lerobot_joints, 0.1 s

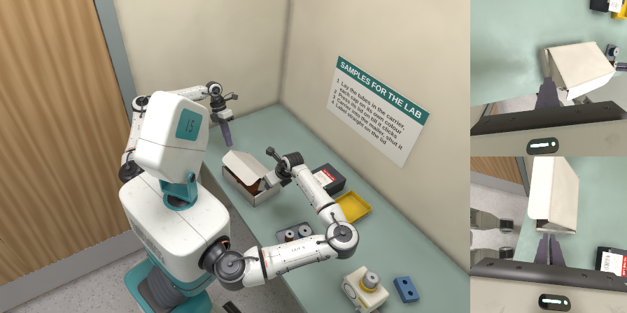R joints 101 36 -91 105 -77 68 -12, 458 -26 152, 10 41 -91, 99 -16 3, 6. L joints 107 52 -106 76 -56 84 15, 518 269 147, -6 -40 -91, -11 -91 41, 0. Torso joints 317. Base. Camera -240 -553 1196, 49 50 -71, 72 -70 0
{"right_j1.pos": 100.7, "right_j2.pos": 35.7, "right_j3.pos": -91.3, "right_j4.pos": 104.9, "right_j5.pos": -76.8, "right_j6.pos": 67.8, "right_j7.pos": -12.2, "right_grip.pos": 5, "left_j1.pos": 107.4, "left_j2.pos": 51.7, "left_j3.pos": -106.0, "left_j4.pos": 76.3, "left_j5.pos": -55.9, "left_j6.pos": 84.2, "left_j7.pos": 14.9, "left_grip.pos": 0, "t1.pos": 316.6, "forward.pos": 0.0, "left.pos": 0.0, "turn_left.pos": 0.0}

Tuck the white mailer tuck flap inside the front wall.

{"right_j1.pos": 106.6, "right_j2.pos": 35.4, "right_j3.pos": -92.6, "right_j4.pos": 112.5, "right_j5.pos": -81.6, "right_j6.pos": 67.5, "right_j7.pos": 2.5, "right_grip.pos": 22, "left_j1.pos": 107.5, "left_j2.pos": 43.4, "left_j3.pos": -108.1, "left_j4.pos": 65.2, "left_j5.pos": -55.2, "left_j6.pos": 85.0, "left_j7.pos": 11.6, "left_grip.pos": 31, "t1.pos": 315.7, "forward.pos": 0.1, "left.pos": 0.0, "turn_left.pos": 0.0}
